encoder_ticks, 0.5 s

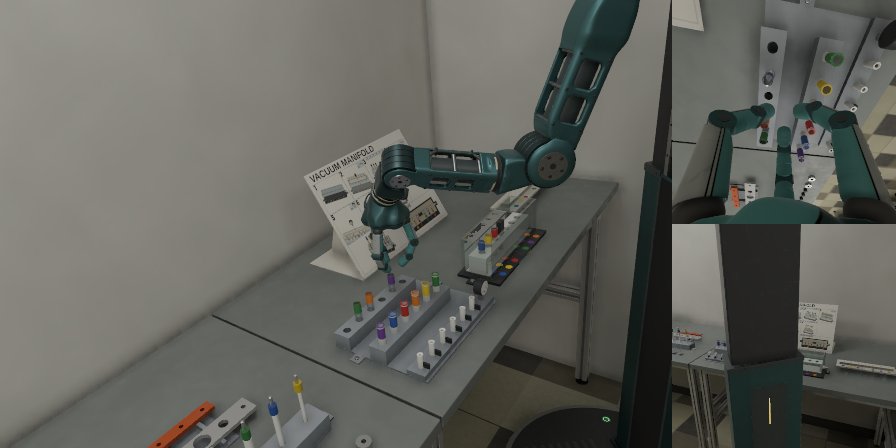R joints -1 13 91 -35 -84 -120, 485 -60 135, -1 -1 -100, -47 88 0, 26, tips 0 -22 152, 19 11 152, -18 11 152. Torso joints 828. Base. Camera 539 899 674, 5 -91 -41, -99 2 -15
2041,2196,3078,1644,1091,682,26,0,-22,152,19,11,152,-18,11,152,828,0,0,2048

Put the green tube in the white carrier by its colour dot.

1991,2308,2857,1693,1275,605,27,0,-22,152,19,11,152,-19,11,152,828,0,0,2048
